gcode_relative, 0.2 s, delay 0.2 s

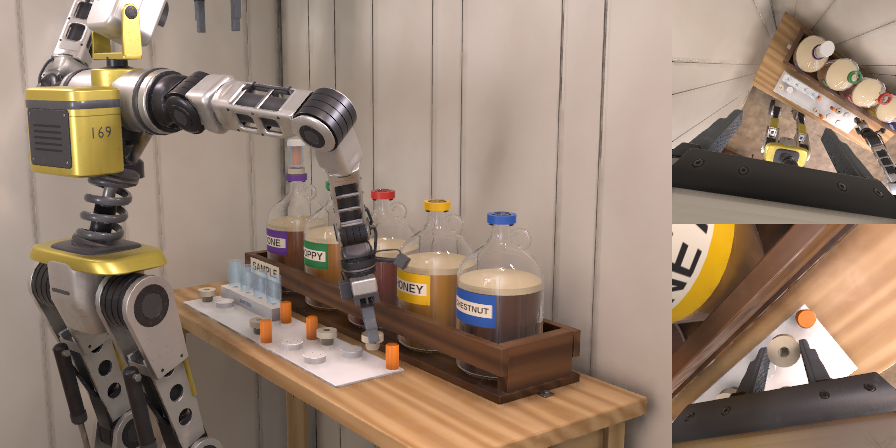R 260 -464 67, 12 -12 -98, -72 -70 0, 42. L 427 122 671, 0 0 -100, 0 -100 0, 110. Base. Camera -1051 -1481 589, 75 63 -18, 64 -77 -1

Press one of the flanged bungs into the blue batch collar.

T1 G91 G1 X3.0 Y-4.8 Z48.0 A0.0 B0.0 C0.0 S31.7
